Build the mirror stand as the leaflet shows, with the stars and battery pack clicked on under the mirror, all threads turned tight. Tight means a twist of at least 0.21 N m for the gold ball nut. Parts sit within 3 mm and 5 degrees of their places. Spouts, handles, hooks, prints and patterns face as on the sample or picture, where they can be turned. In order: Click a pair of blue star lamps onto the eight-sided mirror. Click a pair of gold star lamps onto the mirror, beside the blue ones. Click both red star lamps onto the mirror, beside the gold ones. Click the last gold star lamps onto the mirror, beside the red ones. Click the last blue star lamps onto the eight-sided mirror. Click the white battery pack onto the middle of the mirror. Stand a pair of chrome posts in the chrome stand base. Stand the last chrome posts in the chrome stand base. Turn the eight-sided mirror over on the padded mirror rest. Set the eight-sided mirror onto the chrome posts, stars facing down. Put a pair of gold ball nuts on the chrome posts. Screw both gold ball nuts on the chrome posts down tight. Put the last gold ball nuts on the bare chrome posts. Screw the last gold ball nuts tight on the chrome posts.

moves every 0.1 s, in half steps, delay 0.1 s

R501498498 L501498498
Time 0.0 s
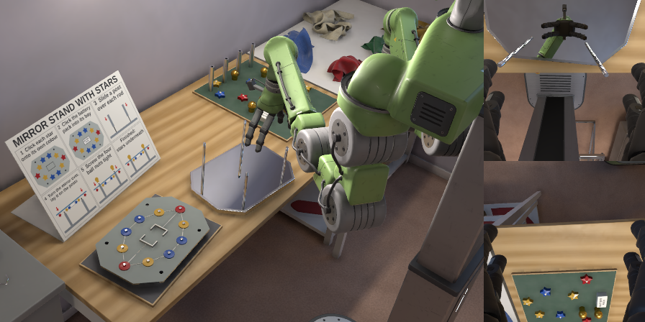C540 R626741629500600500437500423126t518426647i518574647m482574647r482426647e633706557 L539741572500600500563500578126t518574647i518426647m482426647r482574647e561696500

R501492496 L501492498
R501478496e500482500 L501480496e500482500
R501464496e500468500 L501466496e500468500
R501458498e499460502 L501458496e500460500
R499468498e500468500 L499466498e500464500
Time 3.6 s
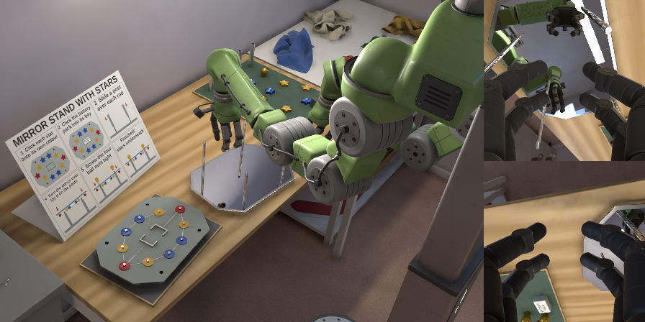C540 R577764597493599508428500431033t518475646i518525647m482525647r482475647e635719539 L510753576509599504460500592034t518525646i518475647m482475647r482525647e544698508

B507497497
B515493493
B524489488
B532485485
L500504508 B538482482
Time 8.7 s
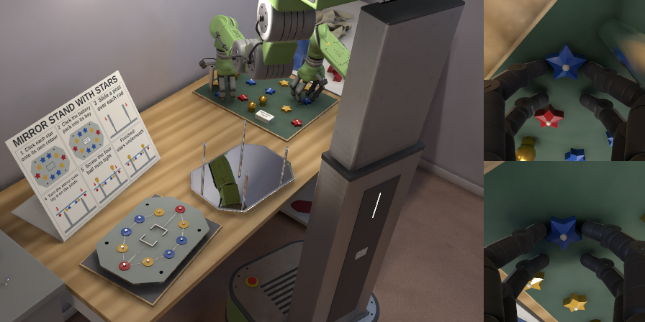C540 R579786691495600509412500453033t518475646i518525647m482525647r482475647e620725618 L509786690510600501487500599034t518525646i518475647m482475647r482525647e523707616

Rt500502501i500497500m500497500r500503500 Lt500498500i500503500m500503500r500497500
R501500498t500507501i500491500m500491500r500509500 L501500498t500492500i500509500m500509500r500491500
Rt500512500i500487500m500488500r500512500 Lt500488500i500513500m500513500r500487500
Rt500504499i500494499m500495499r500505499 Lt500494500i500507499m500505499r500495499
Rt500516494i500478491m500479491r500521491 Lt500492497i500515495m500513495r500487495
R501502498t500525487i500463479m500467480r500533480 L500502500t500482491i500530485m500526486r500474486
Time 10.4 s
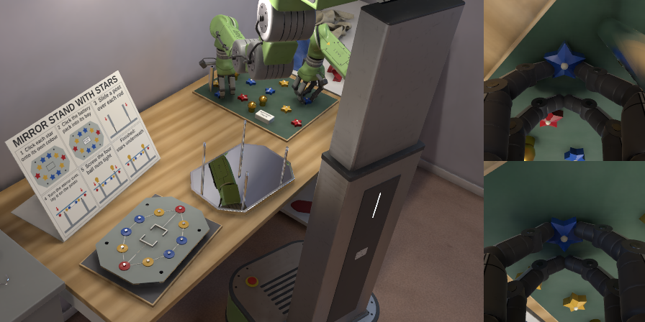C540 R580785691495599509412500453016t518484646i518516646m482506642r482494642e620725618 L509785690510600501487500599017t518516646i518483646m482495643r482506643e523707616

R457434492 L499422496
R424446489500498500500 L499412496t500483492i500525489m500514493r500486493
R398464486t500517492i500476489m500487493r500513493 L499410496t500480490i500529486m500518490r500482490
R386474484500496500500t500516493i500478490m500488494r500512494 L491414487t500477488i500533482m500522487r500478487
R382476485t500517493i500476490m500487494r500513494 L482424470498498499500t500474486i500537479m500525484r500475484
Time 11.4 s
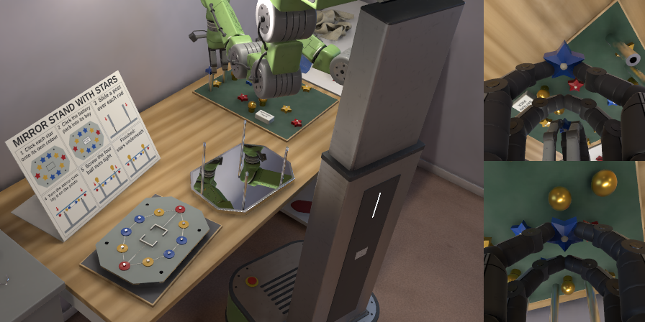C540 R533766685495600509414500450015t518485646i518516646m482505642r482495642e597719635 L499753673510599503483499598016t518515645i518483646m482495642r482505642e522703601

R385476486 L438504395498494499500
R389478487 L443510401498494501500e502502442
R399478488501498502500 L450518413498494501500e503500453
R426484489 L470528444
R454490493499498502500 L490532476
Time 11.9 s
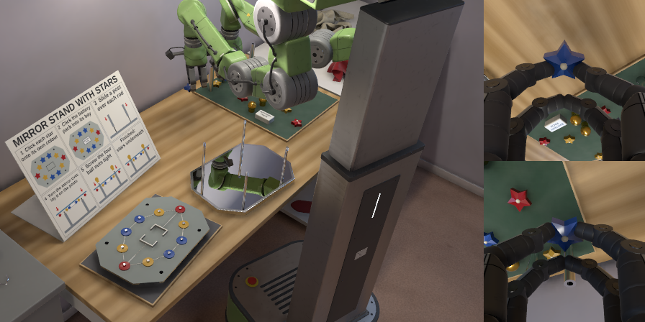C540 R503760681496600509415501448015t518485646i518516646m482505642r482495642e574709642 L483755647510599503477499597016t518515645i518483646m482495642r482505642e523705583

R482496499 L499522496t500474486i500539477m500527482r500473482
Rt500526486i500462478m500475484r500525484 Lt500480490i500531484m500519489r500481489
Rt500520490i500470485m500482490r500518490 Lt500486495i500522491m500511495r500489495
Rt500514494i500479491m500491495r500509495 Lt500487495i500521492m500509496r500490496
R502498499t500513495i500480492m500492496r500508496 Lm500510495
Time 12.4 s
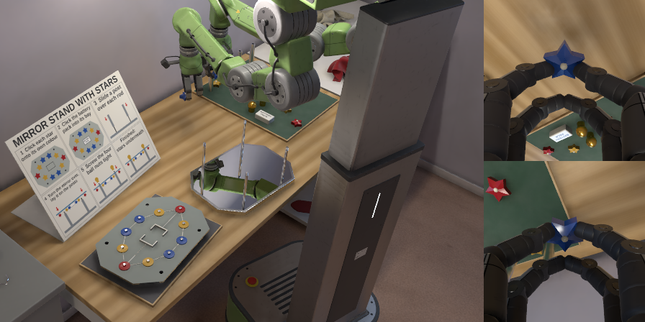C540 R497759680495600508415500447015t518485646i518516646m482505642r482495642e570706642 L481759644510600502476500597016t518515646i518483646m482495643r482505643e523707582

hold
R502498501
R504498501 L504498501
hold
hold
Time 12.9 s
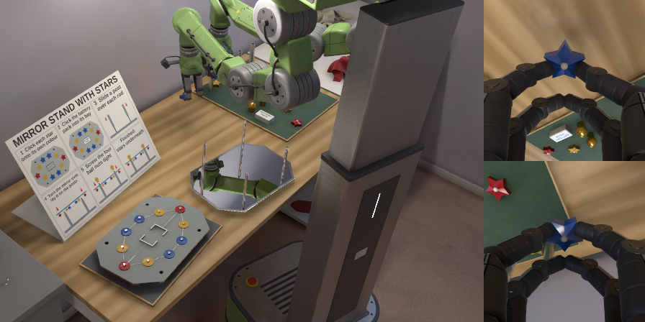C540 R497759680495600508415500447016t518484646i518517646m482506642r482494642e570706643 L481759644510600502476500597017t518516646i518483647m482495643r482506643e523707582

hold
hold
B496503504
B488509512
B479515521
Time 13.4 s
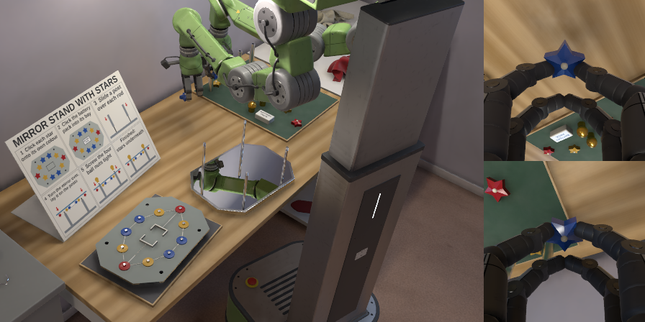C540 R496760679495600508416500446016t518484646i518517646m482506642r482494642e569706642 L481760642509600502475500597017t518516646i518483647m482495643r482506643e523707581

B470521529
B462526536
B456530542
B451533547
B447535551
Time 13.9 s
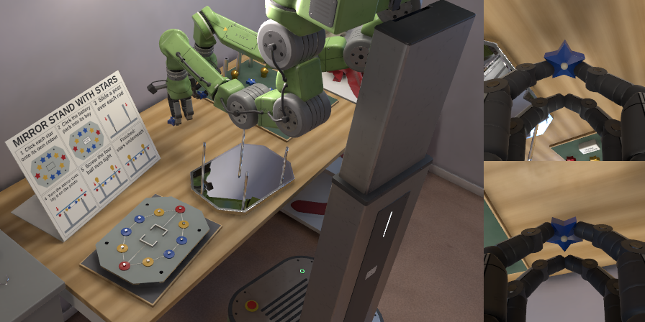C540 R483759637494600507424500435016t518484646i518517646m482506642r482494642e561706611 L474759599509600504462500592017t518516646i518483647m482495643r482506643e524707544

L502500501 B444537554
B443537554
B443537554
B445536553
B449534550
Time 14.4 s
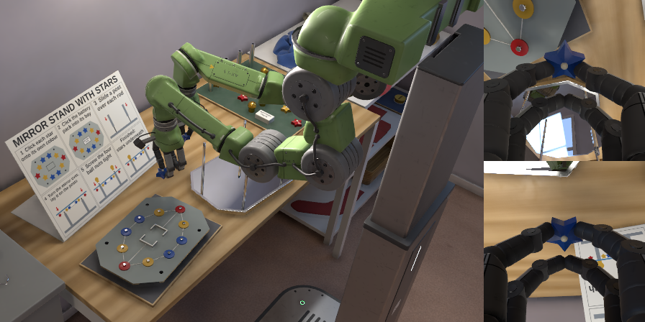C540 R476759584492600506437500422016t518484646i518517646m482506642r482494642e557706577 L473759545508599506446500584017t518516646i518483647m482495643r482506643e532707505

B454530544
B460526538
B468522532
B476518524
B484512516
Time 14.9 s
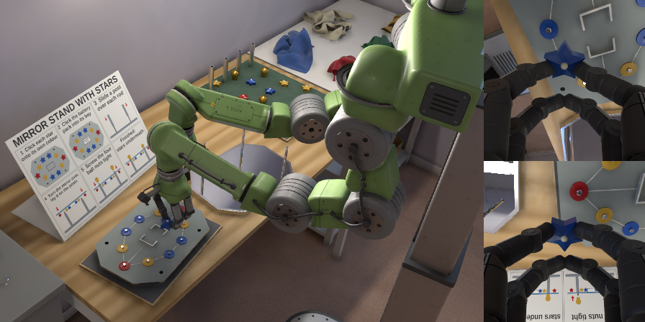C540 R477759541491599505449500414016t518484646i518517646m482506642r482494642e559706544 L481759502507600507434500575017t518516646i518483647m482495643r482506643e545707469

B493505507
hold
hold
hold
hold
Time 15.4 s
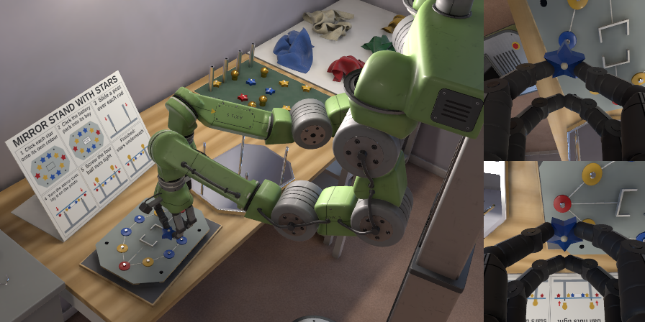C540 R477760537492600505451500413016t518484646i518517646m482506642r482494642e560706538 L482760497507600507432500574017t518516646i518483647m482495643r482506643e548707462

hold
hold
hold
hold
hold
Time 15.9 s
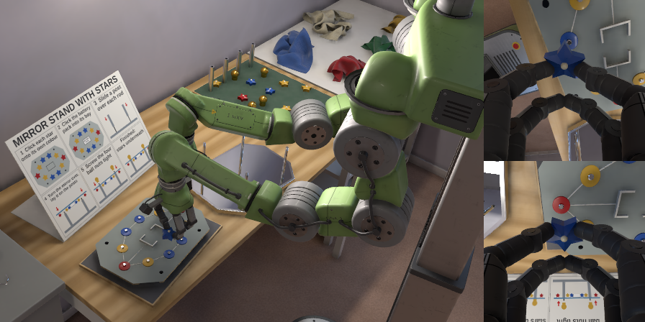C540 R478759535491600505451500413016t518484646i518517646m482506642r482494642e560706538 L482759496507600507432500574017t518516646i518483647m482495643r482506643e548707462

L503508503
L505516504501500498500
L505520504
L503520503501498498500
L504514501
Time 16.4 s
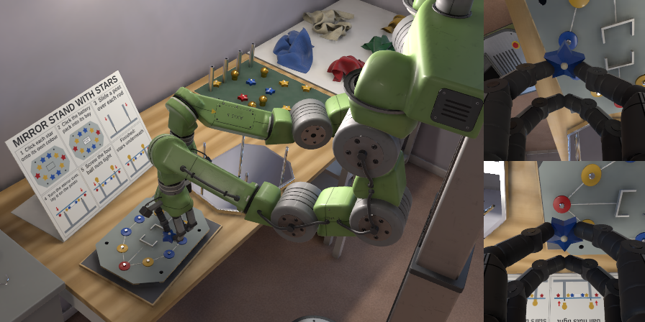C540 R478759536491600505451500413016t518484646i518517646m482506642r482494642e560706538 L482763497508599507432501574017t518516646i518483647m482495643r482506643e548708462

hold
L502498501
hold
L502500501
L501514502
L501532504499500502500
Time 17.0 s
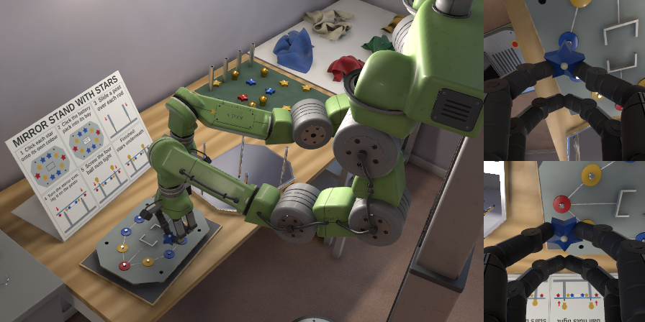C540 R478759536491600505451500413016t518484646i518517646m482506642r482494642e560706538 L482766497509599507432501573017t518516646i518483647m482495643r482506643e548709462

L501546504
L501550504501500502500
L501538502t500484493i500523490m500512493r500487493
L502524501t500481491i500527488m500516491r500483491
L502516501t500482492i500525489m500515492r500485492
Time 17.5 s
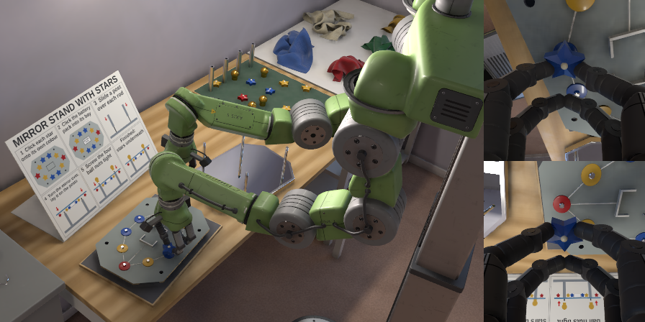C540 R478759536491600505451500413016t518484646i518517646m482506642r482494642e560706538 L482776498508599507432500573017t518516646i518483647m482495643r482506643e548713462

L502514501t500486494i500520492m500510495r500490495
L502514501
L502514499
L502514499t500483492i500525489m500514492r500485492
L502514499t500480491i500529486m500518490r500481490
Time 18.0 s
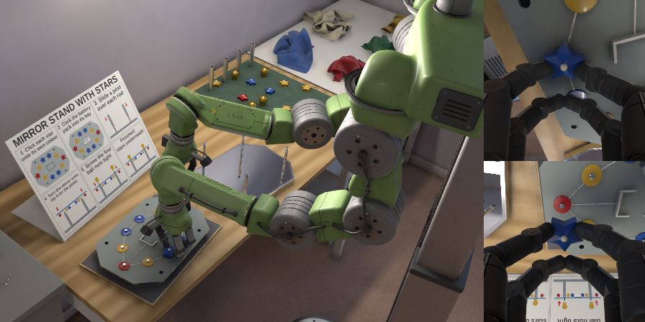C540 R478759536491600505451500413016t518484646i518517646m482506642r482494642e560706538 L482779498507599508432499573017t518515646i518483647m482495643r482506643e548714463

Lt500477489i500533483m500522487r500478487
Lt500475487i500537480m500525484r500475484
Lt500472484i500540476m500529480r500472480
Lt500471484i500542475m500530479r500470479
Lt500478489i500533483m500523485r500477485
L505500497t500492497i500512496m500509496r500492496
L505488497t500501500i500500501m500499500r500501500
L503474497t500501500i500499500m500499500r500501500
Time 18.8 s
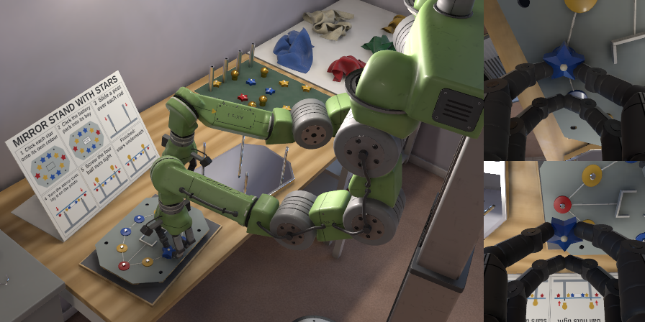C540 R478759536491600505451500413016t518484646i518517646m482506642r482494642e560706538 L482779498507600507432499573016t518515645i518483646m482495643r482505643e548714463

R503498497 L502458494t500501500i500498500m500498500r500501500
R506500485 L494444471t500501500i500498500m500498500r500502500
R509504467 L483444443t500507501i500493500m500488502r500512502
R513510439501500502500 L470456417t500507501m500485503r500515503
R514516415 L465474405m500486503r500514503
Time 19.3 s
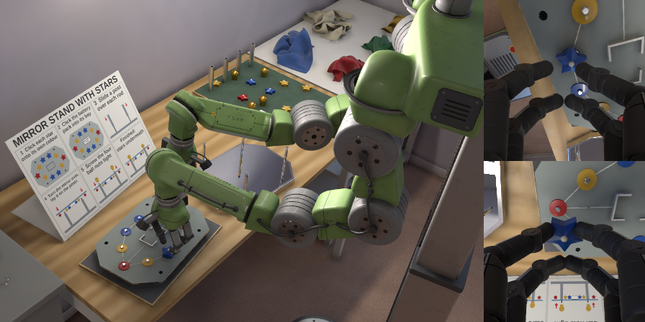C540 R478760532491600505451500413016t518484646i518517646m482506642r482494642e560706536 L480768492507599508432499573023t518519646i518480647m482490644r482510644e548711461

R515520402501500502500 L472486423m500491502
R514516406 L483492449498500499500t500501500i500499500r500504501
R514512429 L494496477m500497500r500502500
R510508457 Lt500501500r500502500
R507504481t500514494i500481492 L503498503
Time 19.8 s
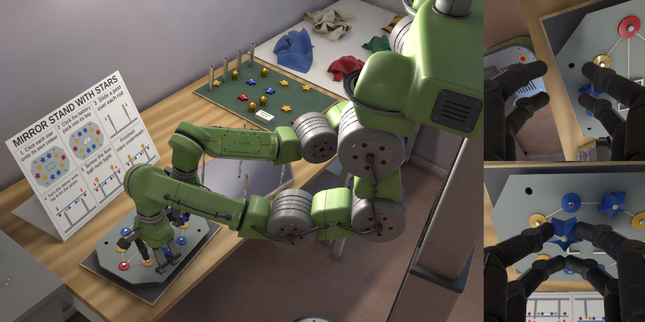C540 R481764510490599506451501413016t518484646i518517646m482506642r482494642e562708527 L473765475508599508432500573033t518524647i518475647m482476647r482524647e545708457

R504498495499500502500
hold
R502498501
R502502501
R503516503
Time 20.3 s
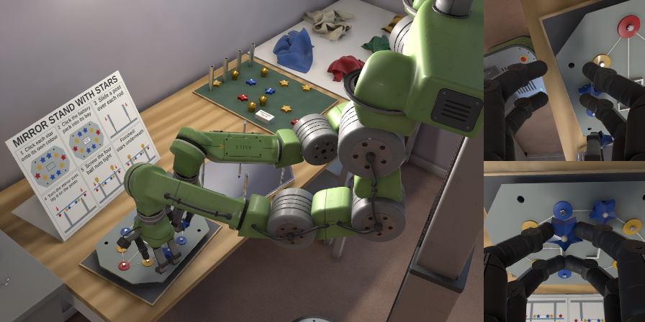C540 R482765507489599506451500413016t518484646i518517646m482506642r482494642e563708525 L473765475508599507432500573034t518525647i518475647m482475646r482525647e544708457

R503532505
R503544505
R501548502500500500500 L502498501
R504540501
R504526501t500517492i500476489m500487493r500513493
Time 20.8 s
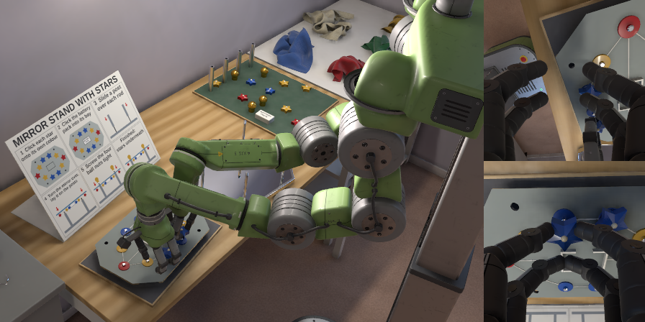C540 R482774508490599506451501413016t518484646i518517646m482506642r482494642e562710526 L473765475508599507432500573034t518525647i518475647m482475646r482525647e544708457

R504516501i500478490m500488494r500511494
R502514501t500514494i500481492m500491496r500509496
R502512501
R504514501t500516493i500479491m500489495r500511495
R504516501t500519491i500475489m500485492r500515492
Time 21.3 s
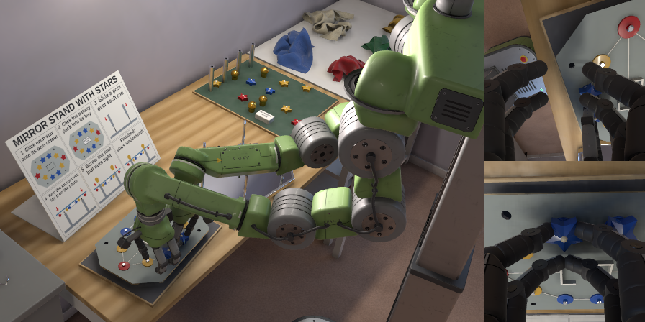C540 R482779508489599506451500413016t518484646i518516646m482506643r482494642e562711526 L473764475508599507432500573034t518525647i518475647m482475646r482525647e544708457

R504516501t500522489i500471486m500481489r500519489
Rt500525487i500468483m500478486r500522486
Rt500527486i500464480m500474483r500525483
Rt500530483i500461476m500471480r500528480
Rt500529484i500461477
Rt500523489i500469484m500478486r500522486
R504502501t500508497i500489496m500492496r500508496
R504490501t500499500i500500501m500501500r500499500
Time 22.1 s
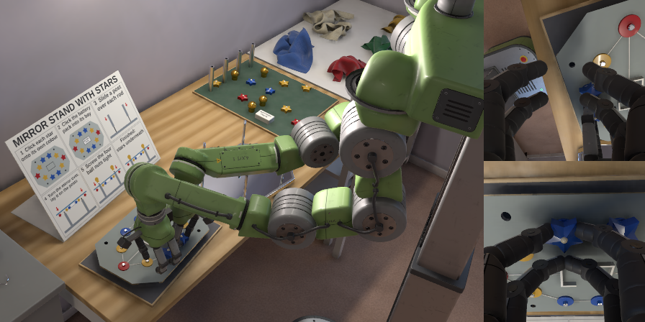C540 R482779508490599506451500413015t518484645i518516645m482505642r482495642e562710526 L473764475508599507432500573034t518525647i518475647m482475646r482525647e544708457

R504476501t500498500i500501500m500501500r500499500
R505460505t500498500i500501500m500502500r500499500 L503498503
R515444529500496500500t500498500i500501499m500502500r500499500 L512494516500494500500
R527442558500492500500t500497500i500503500m500508502r500492502 L522492533500484500500
R538454586500490500500t500493501i500506501m500514503r500485503 L534488564499468502500
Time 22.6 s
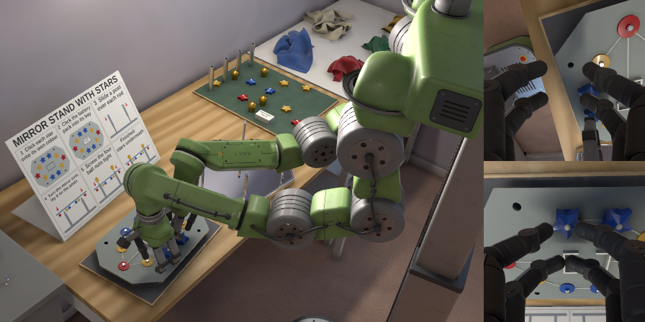C540 R482772510490599506452500412020t518482646i518518646m482508643r482493643e564711527 L474765476508599508431500572034t518525647i518475647m482475646r482525647e545708457

R545470606501488498500t500495501i500506501m500514503r500485503 L545486590500456500500
R546478615501486498500m500511502r500489502 L552484604500448500500
R546480617501484498500t500499500 L552484608500446500500
R548480617501484498500t500499500m500503501r500497501 L554484611500444500500
R548480617501484498500 L554482611502444499500
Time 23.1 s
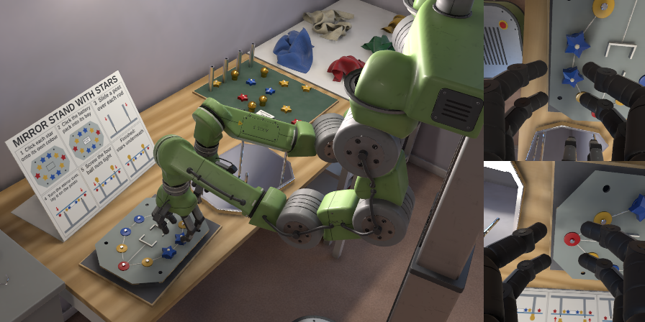C540 R493763536489599504463499407032t518476647i518524647m482523646r482477646e576716539 L485761499504600509408500540034t518525647i518475647m482475646r482525647e551712462

R546480615501486498500 L554482609502444499500
R548480616502486499500 L554482609500444500500
R548480616502484499500 L554482611500444500500
R548480617501484498500e517482534 L554482611502444501500e495494548
R546480617501486498500 L554482611502444499500
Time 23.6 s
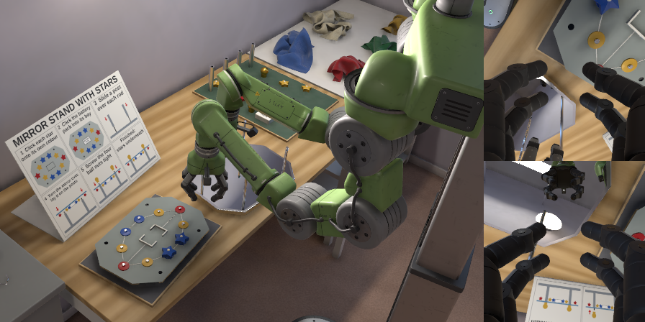C540 R505758567489599502476500403033t518475647i518524647m482525647r482475647e585716548 L498757529499600509401500489034t518525647i518475647m482475646r482525647e552714471

R546480615502486499500 L554482609502444499500
R547480613502484499500 L554482609502444501500
R547478613501484498500 L552480608502444501500
R544478608501486498500 L552482604502446499500
R543480599502488499500 L547484597502450499500
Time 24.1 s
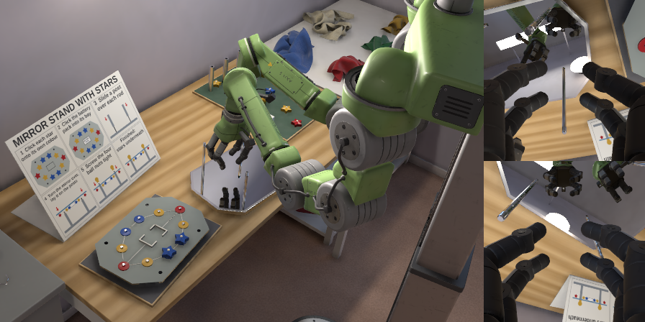C540 R518752601489599500492499400033t518475647i518524647m482525647r482475647e587710561 L514752562494600507422499437034t518525647i518475647m482475646r482525647e551709493

R531484573502490499500 L536486571502462501500
R520490545502494499500 L521490543502476501500
R509492519 L508494517
L502496501
hold
